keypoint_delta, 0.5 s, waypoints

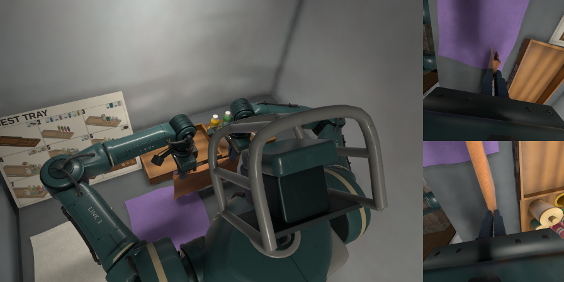R 134 758 612, 0 100 0, -44 0 90, 5. L -34 757 529, 0 100 -1, -45 0 89, 6. Base. Camera 903, 6 74 67, 100 -8 0

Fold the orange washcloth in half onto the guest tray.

R464500502501501497497501505 L463500502502500496498500504 B500500500
